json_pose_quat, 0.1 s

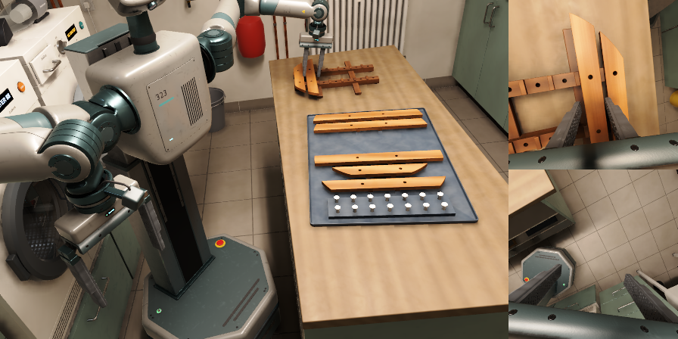R 402 -450 243, 0 0 -100, 0 -100 0, 128. L 125 749 44, -13 -8 -99, -84 -53 16, 49. Base. Camera 901 -672 791, -51 62 -60, 82 56 -12
{"right": {"position": [0.402, -0.450, 0.243], "rotation": [0.000, -1.000, 0.000, 0.001], "gripper": 0.128}, "left": {"position": [0.125, 0.749, 0.044], "rotation": [0.068, 0.873, -0.482, -0.037], "gripper": 0.049}, "base": [0.000, 0.000, 0.000]}

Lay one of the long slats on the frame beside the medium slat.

{"right": {"rotation": [0.001, -1.000, 0.000, 0.001]}, "left": {"rotation": [0.068, 0.872, -0.483, -0.036], "gripper": 0.054}}
